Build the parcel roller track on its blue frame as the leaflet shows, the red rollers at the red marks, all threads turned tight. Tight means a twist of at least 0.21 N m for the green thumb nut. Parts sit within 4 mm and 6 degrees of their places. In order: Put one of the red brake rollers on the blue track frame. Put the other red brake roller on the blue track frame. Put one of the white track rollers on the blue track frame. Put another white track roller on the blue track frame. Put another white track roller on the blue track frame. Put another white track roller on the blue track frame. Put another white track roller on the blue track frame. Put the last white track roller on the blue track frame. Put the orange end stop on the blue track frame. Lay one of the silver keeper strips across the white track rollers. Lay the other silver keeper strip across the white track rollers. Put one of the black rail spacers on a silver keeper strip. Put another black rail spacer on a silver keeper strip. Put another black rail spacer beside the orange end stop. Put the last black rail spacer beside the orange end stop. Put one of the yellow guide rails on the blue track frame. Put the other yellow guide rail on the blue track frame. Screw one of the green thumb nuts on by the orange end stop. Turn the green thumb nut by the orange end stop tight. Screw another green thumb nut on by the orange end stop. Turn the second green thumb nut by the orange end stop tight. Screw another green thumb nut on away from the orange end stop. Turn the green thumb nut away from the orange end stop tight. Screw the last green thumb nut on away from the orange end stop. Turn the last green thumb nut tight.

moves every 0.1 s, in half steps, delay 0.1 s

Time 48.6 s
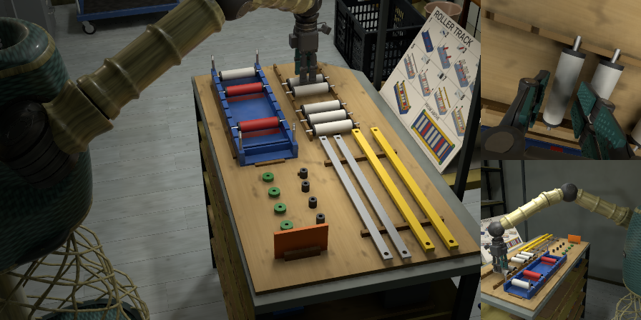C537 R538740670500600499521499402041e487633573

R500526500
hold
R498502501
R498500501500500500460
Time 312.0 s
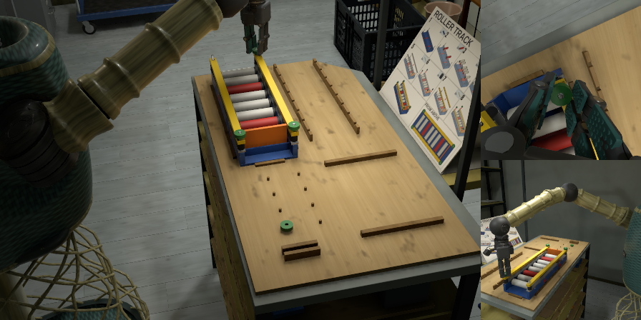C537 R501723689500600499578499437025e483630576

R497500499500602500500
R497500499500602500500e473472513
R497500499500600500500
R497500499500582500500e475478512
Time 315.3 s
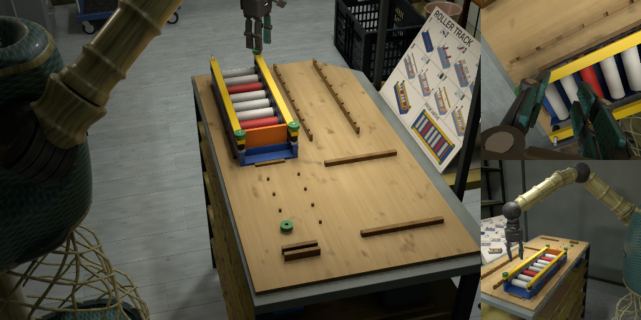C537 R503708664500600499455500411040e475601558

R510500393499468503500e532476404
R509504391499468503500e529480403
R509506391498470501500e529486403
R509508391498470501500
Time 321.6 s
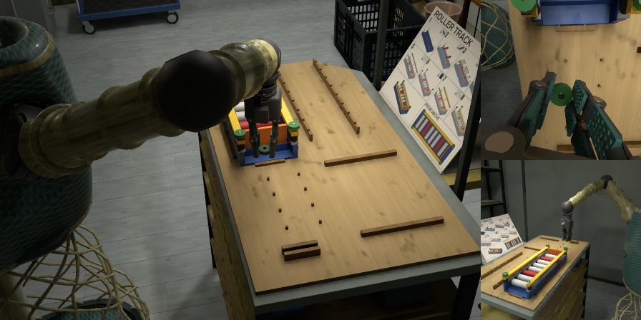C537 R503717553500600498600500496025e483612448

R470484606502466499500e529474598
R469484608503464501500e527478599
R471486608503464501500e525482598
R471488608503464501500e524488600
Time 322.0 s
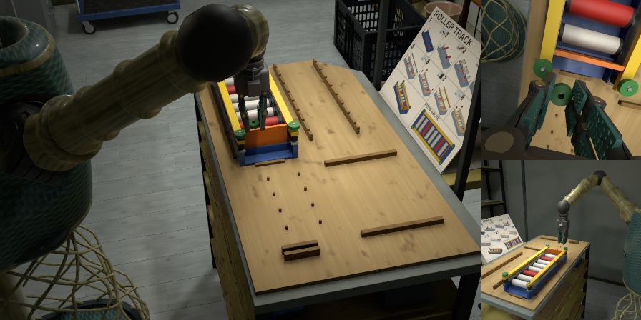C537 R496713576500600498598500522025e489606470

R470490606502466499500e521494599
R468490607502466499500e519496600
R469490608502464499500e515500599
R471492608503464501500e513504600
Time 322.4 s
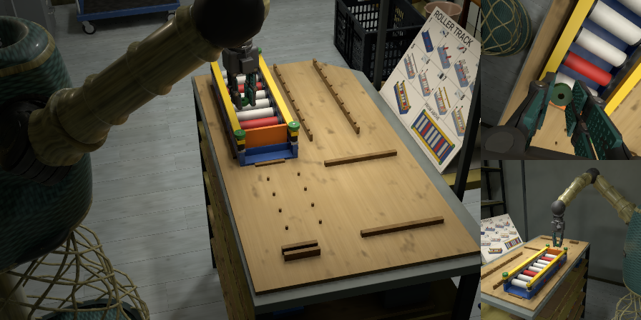C537 R490711599501600498589500546025e493605492

R471494608501464502500e511510601
R471494608502464499500e508512600
R471496608502464499500e504516599
R470498606502466499500e501518598
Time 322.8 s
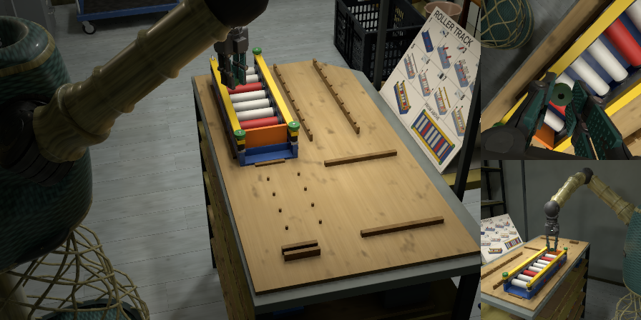C537 R484710619501600499575501566025e494606509

R468500607502466499500e500524599
R469500608502464499500e495526598
R471502608500464500500e491528600
R471504608500464500500e489530599
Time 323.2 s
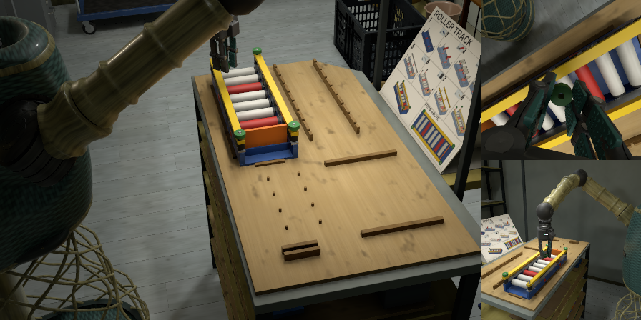C537 R477710645501600499552501585025e493612537

R471506608502466499500e486534598
R470510606502466499500e483538595
R472512599502468499500e481538589
R475516591502470499500e480538581
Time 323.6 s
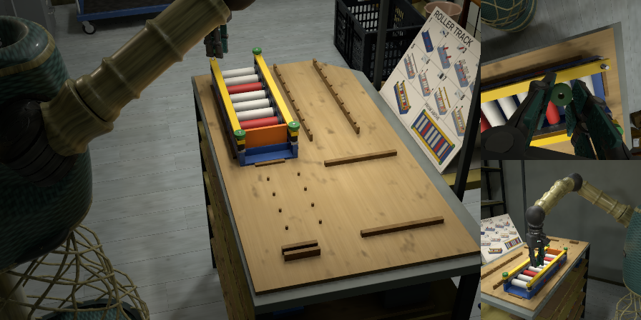C537 R470712668501600498529501596025e490620558

R484520569502478499500
R489524545502486499500
R498522522502492499500
R500520506
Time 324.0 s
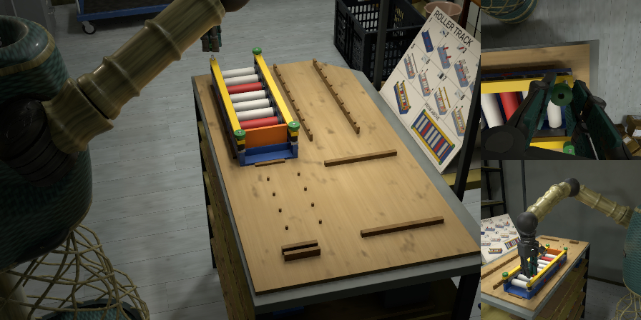C537 R466715681501600499515501599025e487625567

R500512500
hold
R500500500
hold
hold
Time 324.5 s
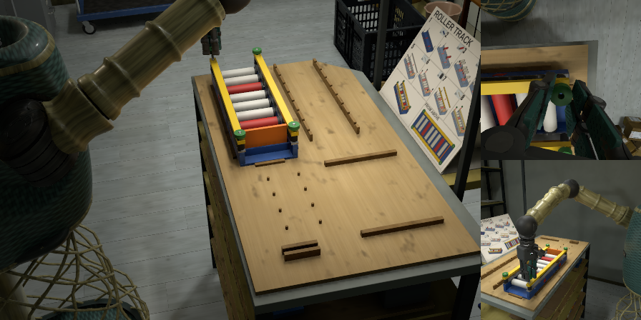C537 R466718682501600499513501599025e487626568

hold
R500502500
hold
R500504500
R500506500
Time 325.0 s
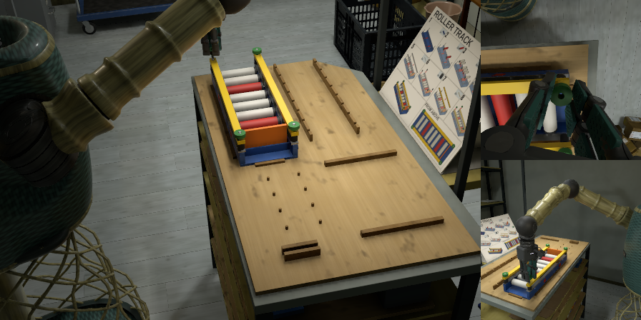C537 R466719682501600499513501599025e487627569

R500510500
R500510500
R498510501
R498510501
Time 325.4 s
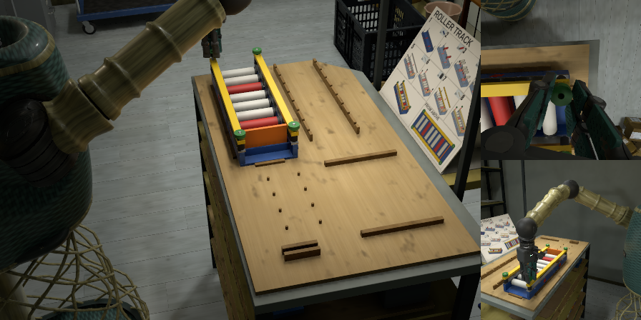C537 R466721682501600499513501599025e487627569

R500508500
R500506500
R500504500
R500504500e504510500
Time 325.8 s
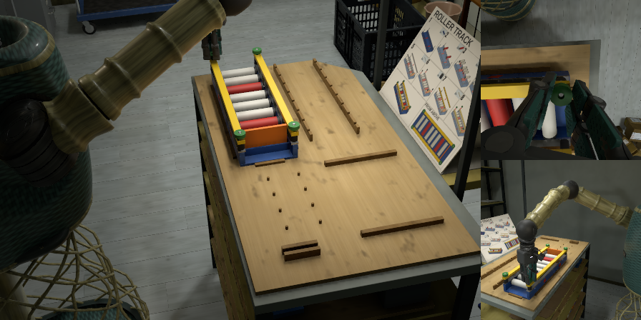C537 R466723682501600499513501599025e487628569

R500504500
R500500500e498496501
hold
hold
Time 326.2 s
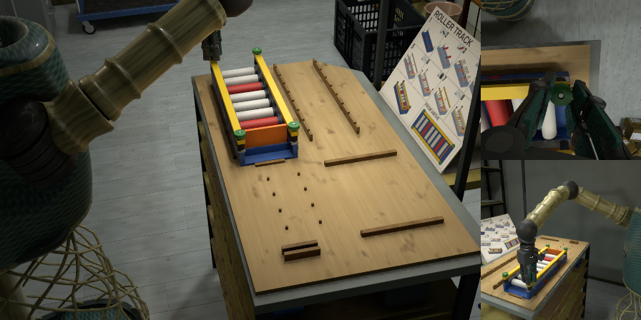C537 R466723682501600499513501599025e487628569

hold
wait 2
R500500500500532500500
R500500500500568500500
R500500500500592500500e473466508
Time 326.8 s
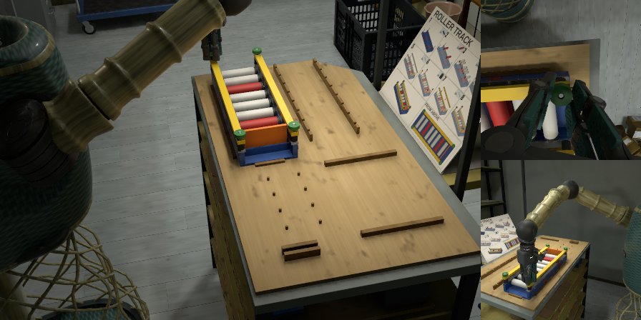C537 R466723682501600499529501596025e485625570

R500500500500604500500
R500500500500610500500e464458512
R500500500499610498500
R501500502499612498500e455456515
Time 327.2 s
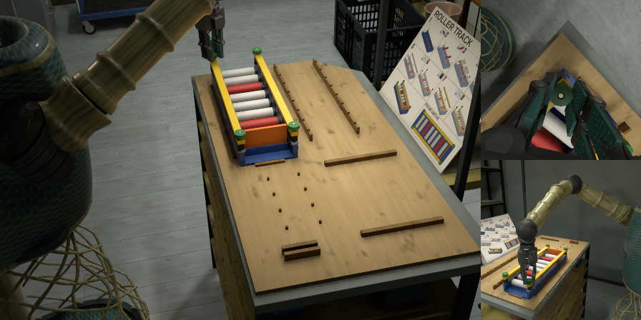C537 R466723682500600499588500547025e477616572

R501500502499610498500
R501500502500610500500
R501500502500610500500e443458520
R501500502499610498500e443462520
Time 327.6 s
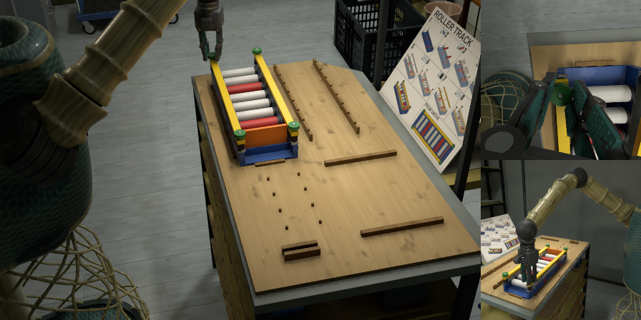C537 R466723682500600499594500467025e466607576

R501500502499610498500
R501500502499610498500
R501502502499610498500e431468527
R501500502501602497500e457482517
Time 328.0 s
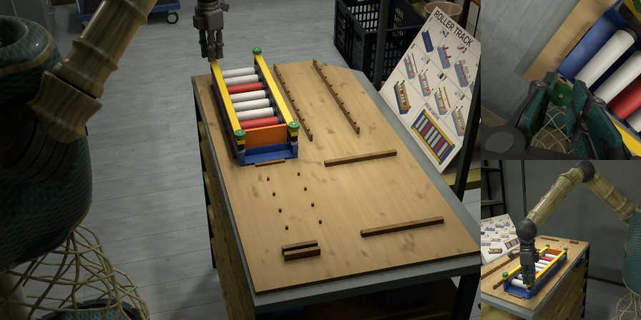C537 R466723682500600499549499413024e456602580

R501500502499596498500e483494506
R503500501500592500500e496500501
R502500499500592500500e500500500
R500500500499590498500e498500501
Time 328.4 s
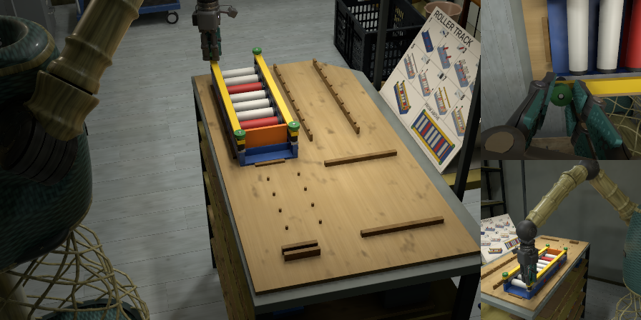C537 R466723682500600499469499405024e451599582

R500500500499580498500e507502497
R500500500500562500510e504502499
R500500500500536500500
R500500500
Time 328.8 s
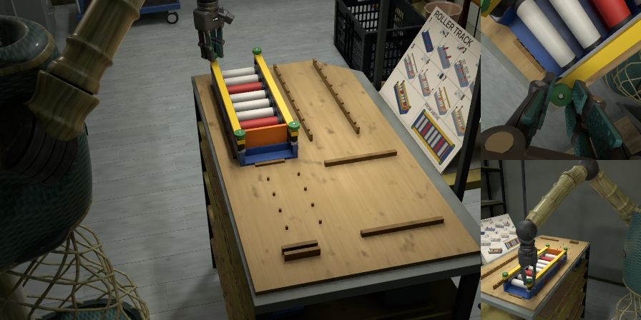C537 R466723682500600499427500431028e451600582

hold
R500500500500488500500
R500500500500460500500e530510488
R499500498500430500500
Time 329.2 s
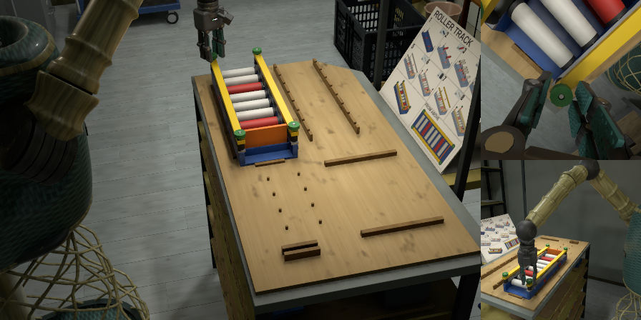C537 R466723682501600499428500430035e453600582

R500500500500408500500e559528475
R500500500500398500500
R502498499500396500500
R500498500500394500500e560538479
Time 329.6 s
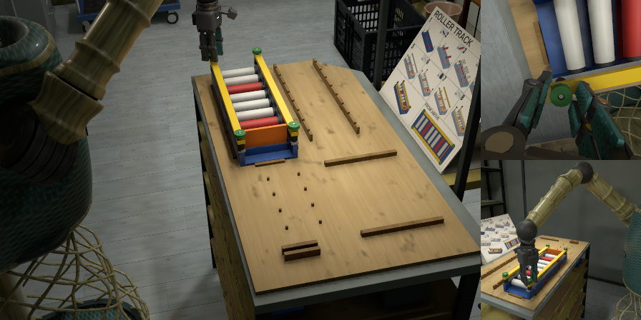C537 R466723682501600499490499401035e465606577

R498500501498394501500
R502502499498394501500e554546484
R500500500500394500500
R499500498500394500500e544544485
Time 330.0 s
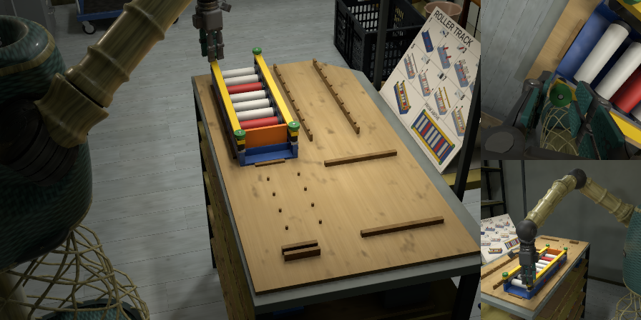C537 R466723682501600499556499417035e474613574

R500498500500394500500
R500502500498394501500e539546489
R500500500498394501500
R500500500500394500500e531540490
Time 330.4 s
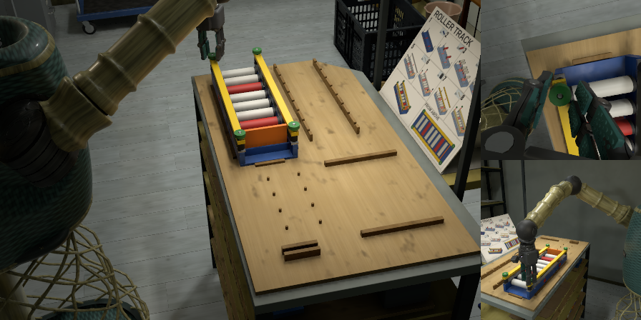C537 R466723682501600499600499492035e485625570

R500500500500396500500e529542491
R499500498500396500500
R500500500500394500500e523538493
R498500501500394500500
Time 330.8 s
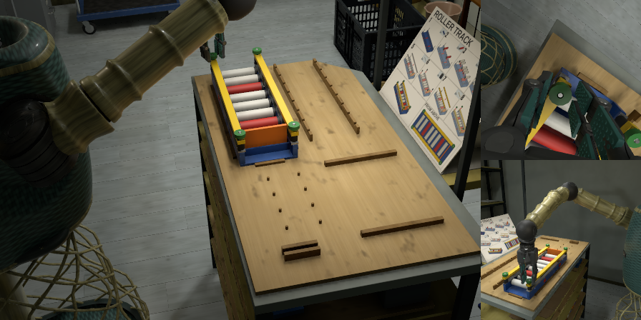C537 R467723682501600499576500565035e490633568

R500500500500396500500e520538497
R500500500500394500500
R500502500498392501500e516536498
R500500500499394498500e515534499
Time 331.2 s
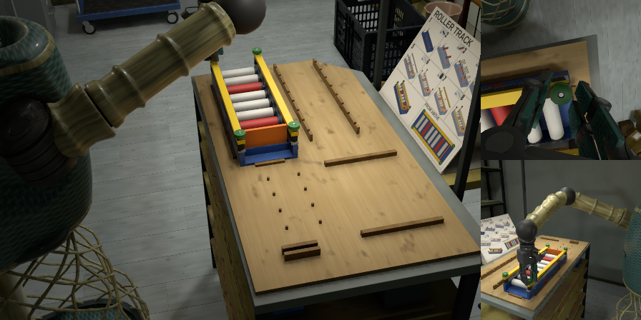C537 R466723682500600499516501599035e493639568

R498500501500394500500
R499500498500396500500e512530498
R500500500500394500500
R500500500500398500500e510528498
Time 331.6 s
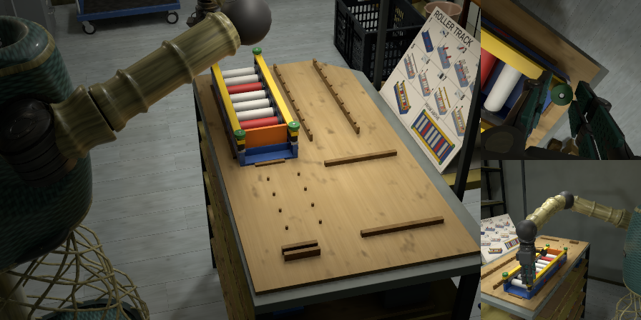C537 R466723682501600499433501575035e497647567

R500498500500412500500
R500500500500434500500e506518500
R500498500500464500500
hold
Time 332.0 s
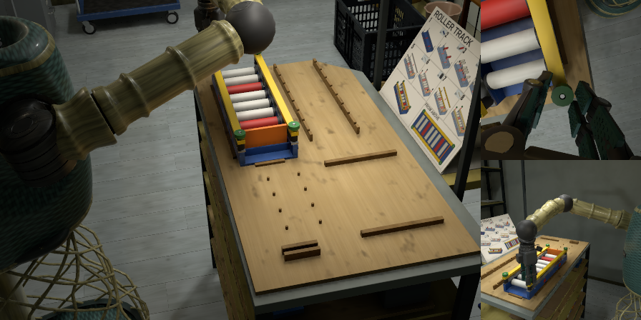C537 R466723682501600500404501528035e498651567

hold
R498500501500500500465
hold
R500500500
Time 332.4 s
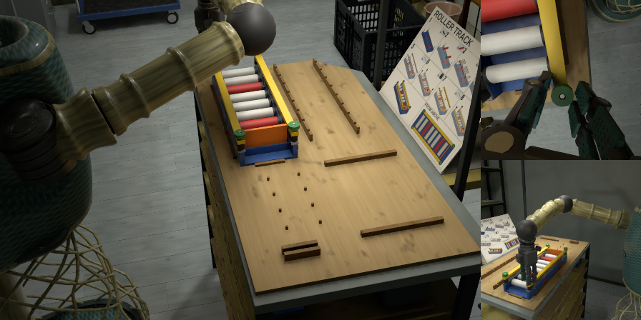C537 R466723682501600500403501524031e498651567

hold
hold
hold
R502500499499534498500
